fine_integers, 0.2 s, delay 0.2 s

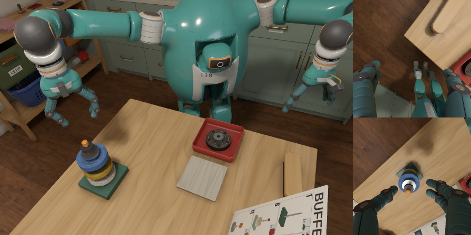R 405 -493 256, 1 0 -100, -28 96 0, 59, tips 0 -39 145, 12 37 147, -12 37 147. L 445 199 151, 0 0 -100, 0 -100 0, 126, tips 0 75 145, 12 -74 147, -12 -74 147. Base. Camera 919 -295 690, -70 10 -71, 21 97 -8
40529,-49285,25648,-4495,31034,49,5867,0,-3861,14520,1151,3717,14651,-1152,3715,14660,44510,19868,15052,-31414,-2,-73,12610,0,7514,14544,1151,-7407,14654,-1152,-7407,14654,0,0,0

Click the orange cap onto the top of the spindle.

32810,-48566,25635,-4486,31066,93,5989,0,-3904,14520,1152,3778,14653,-1152,3787,14657,44474,19840,15044,-31408,-1,-76,12610,0,7516,14543,1151,-7410,14652,-1152,-7410,14652,5,-13,3
